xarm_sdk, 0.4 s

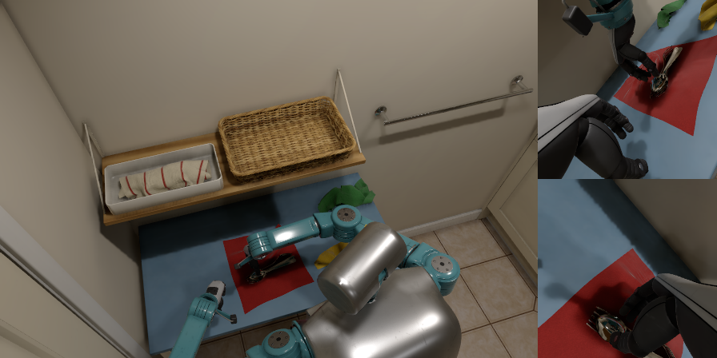R 462 171 57, -34 2 -94, 94 -5 -34, 26, tips 15 26 124, 21 68 125, 4 67 125. L 394 328 82, 0 0 -100, -89 46 0, 44, tips 15 -17 124, 21 -77 126, 4 -76 125. Base. Camera -146 358 1386, 56 -24 -79, -43 -90 -3
right.set_servo_cartesian([461.7, 171.4, 57.4, -160.1, -0.1, 86.8])
right.set_gripper_position(233)
right.move_thumb(14.9, 26.2, 124.2)
right.move_index(20.8, 67.6, 125.1)
right.move_middle(4.4, 67.4, 125.5)
left.set_servo_cartesian([394.0, 328.1, 82.1, 180.0, -0.2, -117.3])
left.set_gripper_position(388)
left.move_thumb(14.7, -17.4, 124.0)
left.move_index(20.9, -76.5, 125.6)
left.move_middle(3.8, -76.0, 125.1)
base.move(0.0, 0.0, 0.0)

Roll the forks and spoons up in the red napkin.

right.set_servo_cartesian([461.1, 170.8, 67.4, -160.1, -0.1, 87.3])
right.set_gripper_position(260)
right.move_thumb(14.9, 25.1, 124.2)
right.move_index(20.8, 68.1, 125.1)
right.move_middle(4.4, 69.0, 125.5)
left.set_servo_cartesian([394.0, 328.2, 83.1, 180.0, -0.2, -117.3])
left.set_gripper_position(386)
left.move_thumb(14.9, -17.2, 124.0)
left.move_index(20.9, -76.2, 125.6)
base.move(0.1, -0.1, 0.0)
